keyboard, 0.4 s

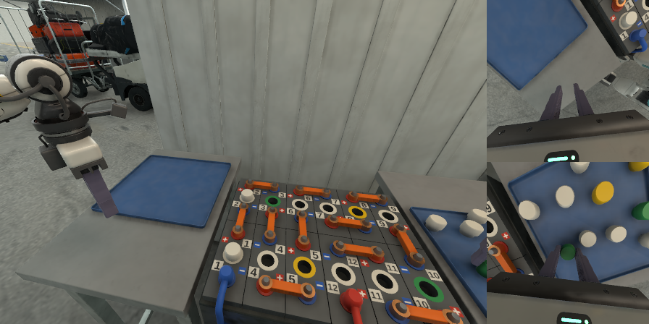R 551 428 240, 0 100 0, 76 0 -65, 38. L -296 312 306, 0 100 0, 73 0 -68, 30. Base. Camera 462, 0 54 84, 100 0 0

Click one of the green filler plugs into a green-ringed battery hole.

R> x11
